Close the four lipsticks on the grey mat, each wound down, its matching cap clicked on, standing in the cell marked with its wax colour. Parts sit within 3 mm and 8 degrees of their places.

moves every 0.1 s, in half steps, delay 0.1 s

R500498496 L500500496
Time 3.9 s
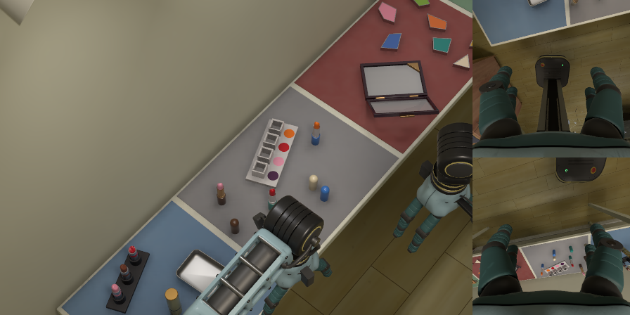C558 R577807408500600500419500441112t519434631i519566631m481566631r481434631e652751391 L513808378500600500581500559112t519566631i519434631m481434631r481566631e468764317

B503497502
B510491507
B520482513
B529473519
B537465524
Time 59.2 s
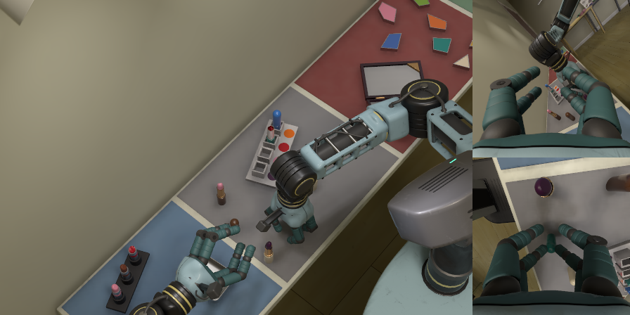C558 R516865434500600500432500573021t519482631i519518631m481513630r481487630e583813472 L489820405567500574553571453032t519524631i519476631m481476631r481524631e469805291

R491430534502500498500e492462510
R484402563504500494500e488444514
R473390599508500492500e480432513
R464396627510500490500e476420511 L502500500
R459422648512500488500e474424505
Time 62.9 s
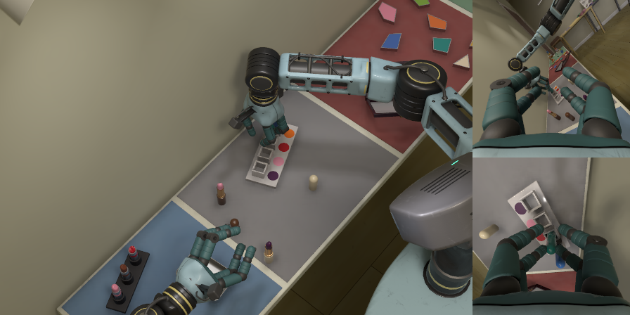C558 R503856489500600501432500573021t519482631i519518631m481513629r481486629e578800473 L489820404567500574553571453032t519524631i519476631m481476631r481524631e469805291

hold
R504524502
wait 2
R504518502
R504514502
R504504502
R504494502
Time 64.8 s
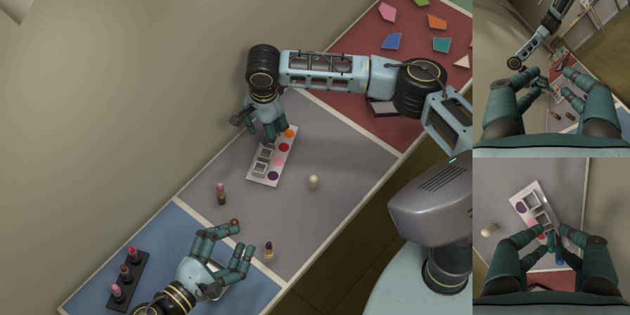C558 R503855489501600500432500573021t519482631i519518631m481513630r481487630e579800474 L489820405567500574553571453032t519524631i519476631m481476631r481524631e469805291

hold
hold
Rm500489496r500512496
R502498498m500496499r500504499
R500486496500496500500t500499500i500501500m500501500r500499500e496488500
R496472490500490500500t500496500i500504500m500503500r500497500
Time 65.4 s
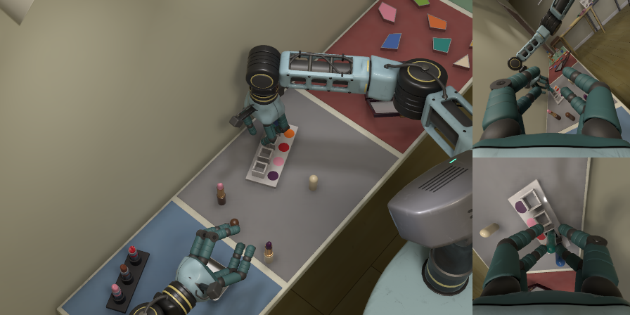C558 R503855489501600500432500573021t519482631i519518631m481514630r481486630e579800474 L489820405567500574553571453032t519524631i519476631m481476631r481524631e469805291

R487458472500470500500m500504500r500496500
R476456451500446500500
R461468423500414500500m500505500r500496500
R451482402500390500500
R442492392498372500500m500504501r500497501e445492468
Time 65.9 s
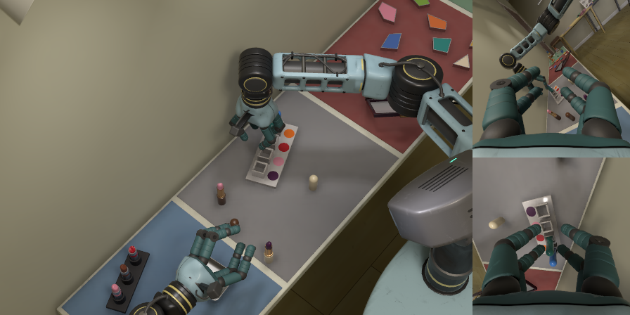C558 R497848478501600501407500537028t519478631i519522631m481519630r481481630e574797472 L489820405567500574553571453032t519524631i519476631m481476631r481524631e469805291

R440496390498366500500e441492462
R442498394498366502500r500498501e441492460
R447500404498374502500m500501500
R455502424498396502500
R466506443500422500500
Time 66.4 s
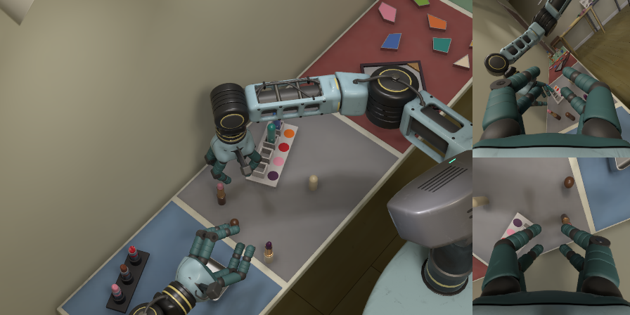C558 R485848457500600500414500449028t519478631i519522631m481521631r481479631e562795464 L489820405567500574553571453032t519524631i519476631m481476631r481524631e469805291

R481508467500452500500
hold
R500504494
hold
hold
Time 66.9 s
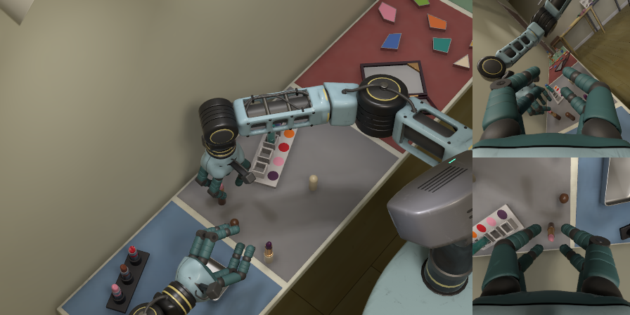C558 R482849453500600500426500432028t519478631i519522631m481522631r481478631e558796461 L489820405567500574553571453032t519524631i519476631m481476631r481524631e469805291

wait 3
R504498502
hold
R504500502
hold
hold
R504510500
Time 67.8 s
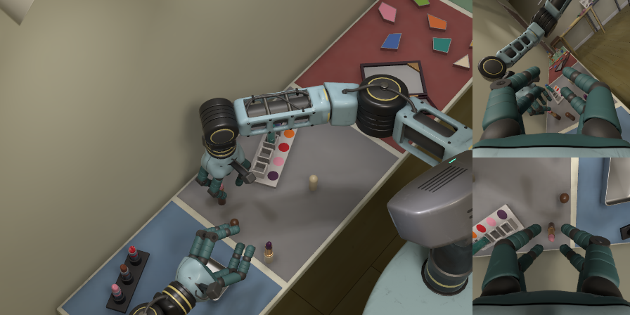C558 R482849453500600500426500432028t519478631i519522631m481522631r481478631e559796461 L489820405567500574553571453032t519524631i519476631m481476631r481524631e469805291

R504524500
R504548500
R502564500
R504564500
R504550500
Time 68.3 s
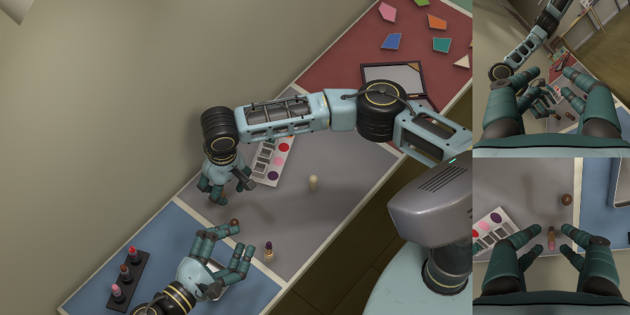C558 R482859453500600500426500433028t519478631i519522631m481522631r481478631e559800460 L489820405567500574553571453032t519524631i519476631m481476631r481524631e469805291

R504528500500498502500
hold
hold
R502500500500500500500
hold
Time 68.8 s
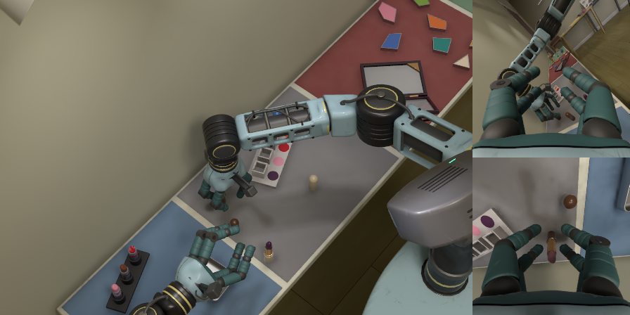C558 R482862453500600500427500432028t519478631i519522631m481522631r481478631e559802460 L489820405567500574553571453032t519524631i519476631m481476631r481524631e469805291

hold
R504498500
Rt500504500i500496500m500489500r500511499
Rm500486497r500515496
Rm500486496r500515496
Rm500485495r500515495
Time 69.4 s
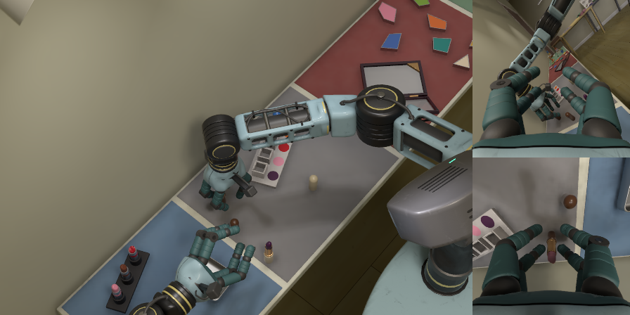C558 R482862453500600500427500432022t519481631i519519631m481514631r481486630e559802460 L489820405567500574553571453032t519524631i519476631m481476631r481524631e469805291

Rm500484493r500516493
Rm500484493
hold
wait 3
R504486500
R506470498496498504500
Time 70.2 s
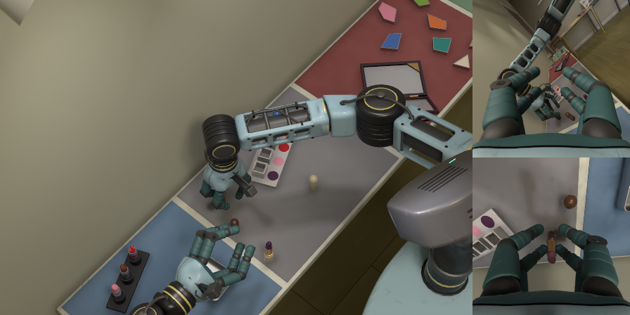C558 R482862453500600500427500432021t519482631i519518631m481513630r481487630e559802460 L489820405567500574553571453032t519524631i519476631m481476631r481524631e469805291

R516442495488492512500e531480533
R528414491479484521500e558478552
R546386486467472535500e595484571
R559366480456464550500e623494576
R571364475450458564500e643510569
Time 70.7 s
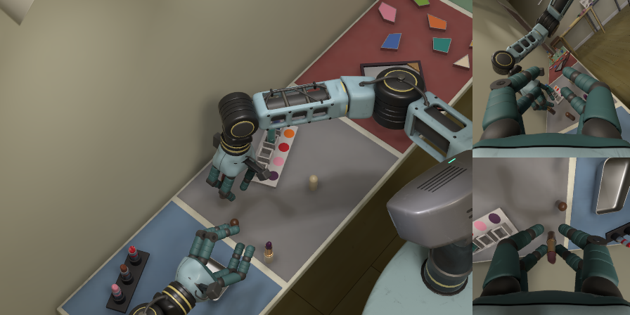C558 R488844450483597483438476425021t519482631i519518631m481513630r481487630e573799471 L489820405567500574553571453032t519524631i519476631m481476631r481524631e469805291

R577374471448456572500e650530551
R577402469451456578500e655548531
R575434467453460584500e654560511
R571468465457464588500e652568491
R569494464459470591500e643572473 L504500502
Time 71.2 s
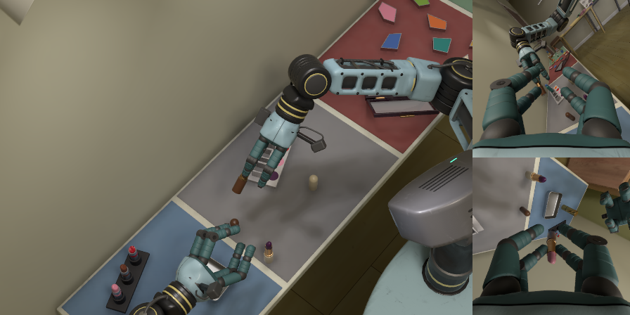C558 R502825443448564443489430430020t519482631i519518631m481513630r481487630e605808478 L489820405567500574553571453032t519524631i519476631m481476631r481524631e469805291

R565510462461476591500 L512498512
R561516462463482591500 L525500525
R551516468469490581500 L544498546
R539514475476496567500 L562500566
R525510483484500547500 L573498577
